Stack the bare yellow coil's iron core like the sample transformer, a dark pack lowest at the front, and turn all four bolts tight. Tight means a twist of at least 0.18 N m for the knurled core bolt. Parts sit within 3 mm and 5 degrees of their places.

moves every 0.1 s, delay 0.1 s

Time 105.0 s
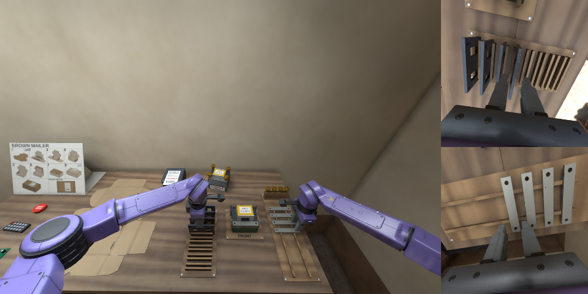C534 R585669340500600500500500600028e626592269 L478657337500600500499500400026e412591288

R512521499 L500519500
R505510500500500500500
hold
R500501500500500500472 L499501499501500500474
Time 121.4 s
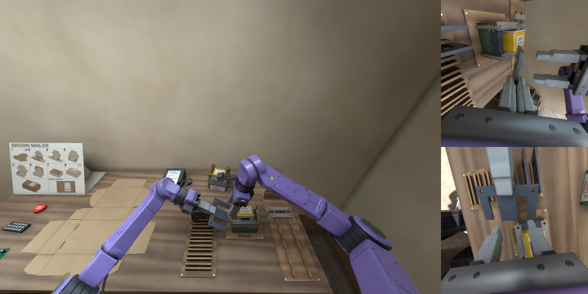C534 R507635340470595500501500600047e592608299 L494640340590543492542410488006e410626268

R482500499501500505500 L505503502491487490500e492507487
R490500499
hold
L501499500499499499500
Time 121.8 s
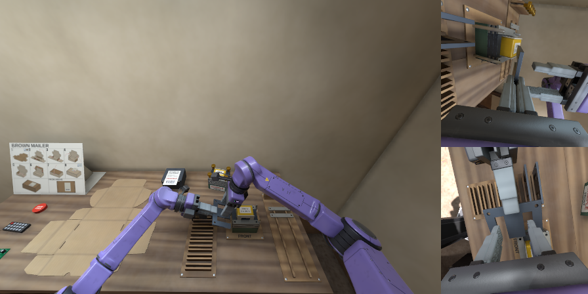C534 R503635340466594500501500600047e590610299 L495641340594535499535406499006e408628265

hold
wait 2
L500499500500500499500
hold
R498504500
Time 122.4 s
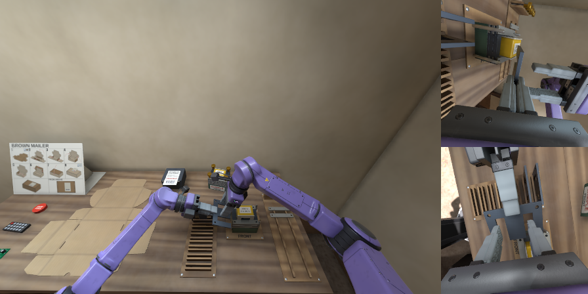C534 R502635340466594501501500600047e590610299 L495640340594535499535406500006e408628265

R495513500500500501500
R492520500500500502500
R492523501
R493520500
